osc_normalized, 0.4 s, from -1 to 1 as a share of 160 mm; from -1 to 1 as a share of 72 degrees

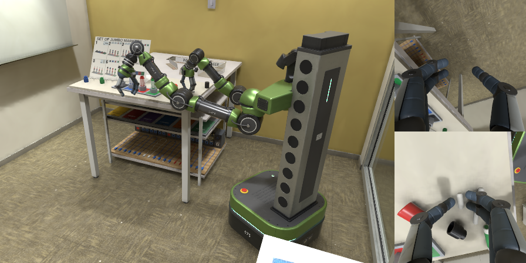R 652 200 781, 0 0 -100, -98 -21 0, 19, tips 0 -18 144, 12 18 146, -12 18 146. L 593 639 866, 0 0 -100, 2 100 0, 44, tips 0 31 145, 12 -30 146, -12 -30 146. Base. Camera -882 1322 1437, 70 -55 -45, -61 -79 2

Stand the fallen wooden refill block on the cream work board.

[-0.002, 0.000, 0.173, 0.000, 0.000, 0.000, 0.66, 0.000, -0.021, 0.011, 0.000, 0.013, 0.007, 0.000, 0.013, 0.007, 0.000, 0.000, 0.000, 0.000, 0.000, 0.000, 0.31, 0.000, 0.000, 0.000, 0.000, 0.000, 0.000, 0.000, 0.000, 0.000, 0.000, 0.000, 0.000]
